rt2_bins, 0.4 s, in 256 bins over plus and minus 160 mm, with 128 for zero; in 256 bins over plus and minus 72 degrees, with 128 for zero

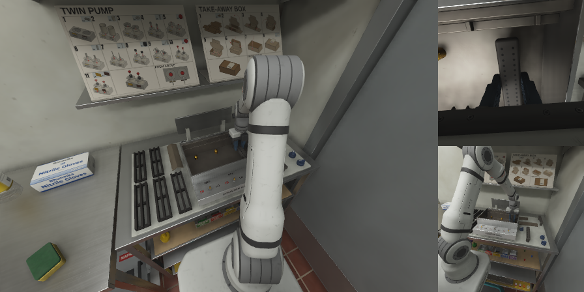R 518 -185 981, 0 0 -100, 4 -100 0, 30. Base. Camera 1 121 1542, 68 -25 -68, -35 -94 0

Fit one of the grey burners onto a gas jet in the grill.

0 128 128 127 128 128 127 152 128 128 128
